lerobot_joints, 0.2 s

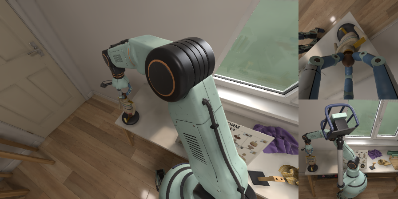R joints -33 33 78 -3 64 45, 479 319 300, -1 1 -100, 98 -18 -1, 21, tips 0 -19 146, 17 9 145, -15 10 145. Torso joints 304. Base. Camera 45 202 790, 61 -6 -79, -10 -99 0
{"j1.pos": -33.5, "j2.pos": 32.7, "j3.pos": 78.0, "j4.pos": -2.6, "j5.pos": 64.3, "j6.pos": 45.0, "grip.pos": 15, "thumb_x.pos": 0.0, "thumb_y.pos": -18.8, "thumb_z.pos": 145.6, "index_x.pos": 16.6, "index_y.pos": 9.1, "index_z.pos": 145.5, "middle_x.pos": -15.4, "middle_y.pos": 10.2, "middle_z.pos": 145.4, "t1.pos": 304.4, "forward.pos": 0.0, "left.pos": 0.0, "turn_left.pos": 0.0}

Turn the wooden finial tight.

{"j1.pos": -33.4, "j2.pos": 32.6, "j3.pos": 78.0, "j4.pos": -2.3, "j5.pos": 64.3, "j6.pos": 71.4, "grip.pos": 5, "thumb_x.pos": 0.0, "thumb_y.pos": 0.3, "thumb_z.pos": 135.6, "index_x.pos": -7.5, "index_y.pos": -3.8, "index_z.pos": 129.5, "middle_x.pos": 6.1, "middle_y.pos": -7.3, "middle_z.pos": 129.4, "t1.pos": 304.5, "forward.pos": -0.2, "left.pos": 0.0, "turn_left.pos": 0.0}
